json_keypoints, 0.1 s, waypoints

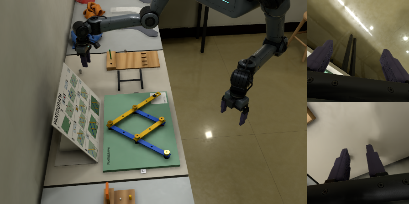R 490 -513 124, 0 1 -100, 80 60 0, 34. L 242 309 168, 0 0 -100, 0 100 0, 94. Base. Camera 1195 891 1220, -48 -56 -67, -76 65 0
{"right": {"points": [490.1, -513.9, 244.1, 468.4, -529.5, 124.0, 511.6, -497.0, 124.1]}, "left": {"points": [242.2, 308.6, 287.5, 242.3, 365.6, 167.5, 242.3, 251.6, 167.5]}, "base": [0.0, 0.0, 0.000]}

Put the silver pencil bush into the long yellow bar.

{"right": {"points": [494.0, -560.5, 244.9, 477.3, -581.5, 124.9, 511.0, -539.1, 125.0]}, "left": {"points": [242.1, 308.3, 287.0, 242.1, 365.3, 167.0, 242.1, 251.3, 167.0]}, "base": [-0.1, -0.1, 0.000]}
